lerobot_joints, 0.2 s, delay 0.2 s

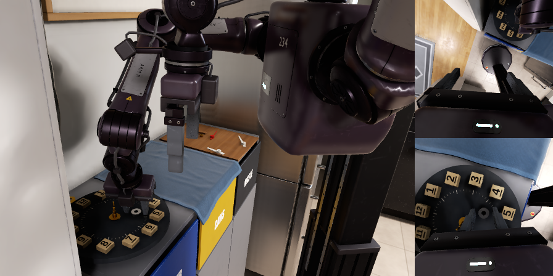R joints 93 -2 -126 81 -76 10 -87, 432 -73 52, -8 -36 -93, -98 21 0, 38. L joints 148 46 -116 136 -74 40 160, 329 161 341, 0 0 -100, -28 -96 0, 110. Torso joints 871. Base. Camera 365 605 553, -14 -90 -40, -99 14 5
{"right_j1.pos": 93.2, "right_j2.pos": -1.8, "right_j3.pos": -125.8, "right_j4.pos": 80.9, "right_j5.pos": -76.3, "right_j6.pos": 10.2, "right_j7.pos": -87.1, "right_grip.pos": 35, "left_j1.pos": 148.2, "left_j2.pos": 45.8, "left_j3.pos": -115.9, "left_j4.pos": 136.1, "left_j5.pos": -74.2, "left_j6.pos": 39.5, "left_j7.pos": 160.3, "left_grip.pos": 100, "t1.pos": 870.6, "forward.pos": 0.0, "left.pos": 0.0, "turn_left.pos": 0.0}

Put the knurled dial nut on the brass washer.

{"right_j1.pos": 98.0, "right_j2.pos": 9.9, "right_j3.pos": -123.9, "right_j4.pos": 93.9, "right_j5.pos": -66.8, "right_j6.pos": 6.3, "right_j7.pos": -85.6, "right_grip.pos": 35, "left_j1.pos": 148.4, "left_j2.pos": 45.7, "left_j3.pos": -115.8, "left_j4.pos": 136.0, "left_j5.pos": -74.4, "left_j6.pos": 39.8, "left_j7.pos": 160.2, "left_grip.pos": 100, "t1.pos": 869.1, "forward.pos": 0.1, "left.pos": 0.1, "turn_left.pos": 0.0}
